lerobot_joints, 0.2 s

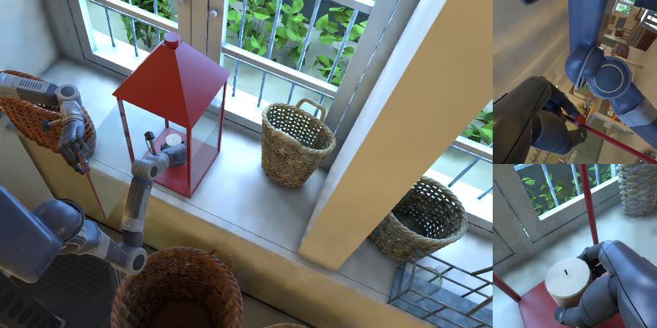R joints 47 29 -49 106 7 -66 82, 597 -243 100, 61 47 -64, 61 -79 0, 54, tips 17 10 125, 21 79 126, 4 80 125, -12 78 121, -28 74 110. L joints 15 111 -96 88 -161 -66 -124, 258 -148 333, -36 -74 -57, 74 14 -65, 4, tips 15 -33 124, 16 -60 126, 6 -44 74, -10 -40 66, -21 -39 59. Torso joints 404. Camera -173 -733 1376, 54 14 -83, 41 -91 11
{"right_j1.pos": 47.3, "right_j2.pos": 28.8, "right_j3.pos": -49.4, "right_j4.pos": 106.3, "right_j5.pos": 6.9, "right_j6.pos": -66.5, "right_j7.pos": 81.6, "right_grip.pos": 57, "right_thumb_x.pos": 17.0, "right_thumb_y.pos": 9.9, "right_thumb_z.pos": 124.8, "right_index_x.pos": 21.3, "right_index_y.pos": 78.5, "right_index_z.pos": 125.6, "right_middle_x.pos": 4.0, "right_middle_y.pos": 80.2, "right_middle_z.pos": 125.5, "right_ring_x.pos": -12.2, "right_ring_y.pos": 77.7, "right_ring_z.pos": 121.5, "right_little_x.pos": -27.6, "right_little_y.pos": 73.9, "right_little_z.pos": 109.5, "left_j1.pos": 14.8, "left_j2.pos": 110.5, "left_j3.pos": -96.0, "left_j4.pos": 88.5, "left_j5.pos": -160.8, "left_j6.pos": -65.5, "left_j7.pos": -124.3, "left_grip.pos": 4, "left_thumb_x.pos": 14.7, "left_thumb_y.pos": -33.5, "left_thumb_z.pos": 124.5, "left_index_x.pos": 15.8, "left_index_y.pos": -60.5, "left_index_z.pos": 126.0, "left_middle_x.pos": 6.2, "left_middle_y.pos": -43.6, "left_middle_z.pos": 74.4, "left_ring_x.pos": -10.0, "left_ring_y.pos": -40.1, "left_ring_z.pos": 66.2, "left_little_x.pos": -21.4, "left_little_y.pos": -39.0, "left_little_z.pos": 59.3, "t1.pos": 403.6}

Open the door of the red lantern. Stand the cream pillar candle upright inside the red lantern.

{"right_j1.pos": 47.4, "right_j2.pos": 28.6, "right_j3.pos": -49.4, "right_j4.pos": 106.3, "right_j5.pos": 6.9, "right_j6.pos": -66.5, "right_j7.pos": 81.6, "right_grip.pos": 63, "right_thumb_x.pos": 15.9, "right_thumb_y.pos": 6.0, "right_thumb_z.pos": 123.8, "right_index_x.pos": 20.7, "right_index_y.pos": 83.5, "right_index_z.pos": 125.6, "right_middle_x.pos": 4.0, "right_middle_y.pos": 85.2, "right_middle_z.pos": 125.5, "right_ring_x.pos": -12.2, "right_ring_y.pos": 83.7, "right_ring_z.pos": 121.5, "right_little_x.pos": -27.6, "right_little_y.pos": 81.0, "right_little_z.pos": 109.5, "left_j1.pos": 14.8, "left_j2.pos": 110.5, "left_j3.pos": -96.0, "left_j4.pos": 88.5, "left_j5.pos": -160.8, "left_j6.pos": -65.5, "left_j7.pos": -124.3, "left_grip.pos": 3, "left_thumb_x.pos": 14.7, "left_thumb_y.pos": -33.7, "left_thumb_z.pos": 124.5, "left_index_x.pos": 15.8, "left_index_y.pos": -60.3, "left_index_z.pos": 125.9, "left_middle_x.pos": 6.2, "left_middle_y.pos": -43.6, "left_middle_z.pos": 74.3, "left_ring_x.pos": -10.1, "left_ring_y.pos": -40.2, "left_ring_z.pos": 65.7, "left_little_x.pos": -21.1, "left_little_y.pos": -39.0, "left_little_z.pos": 59.2, "t1.pos": 403.5}
